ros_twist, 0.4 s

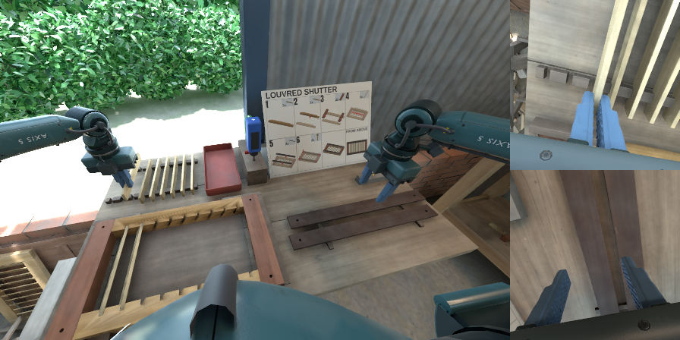R 399 -384 106, -1 0 -100, -100 -8 0, 60. L 558 319 71, 0 4 -100, 8 -100 -4, 6. Base. Head -9 43. Camera 111 -12 492, 72 -11 -68, -15 -99 0

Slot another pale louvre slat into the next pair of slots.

right_twist: {linear: {x: 0.000, y: 0.000, z: 0.000}, angular: {x: 0.00, y: 0.00, z: 0.00}}
right_gripper: {position: 0.060}
left_twist: {linear: {x: -0.228, y: -0.116, z: 0.006}, angular: {x: 0.46, y: 0.07, z: 0.01}}
left_gripper: {position: 0.000}
cmd_vel: {linear: {x: 0.000, y: 0.000}, angular: {z: 0.000}}
head: {pan: 0.00, tilt: 0.00}
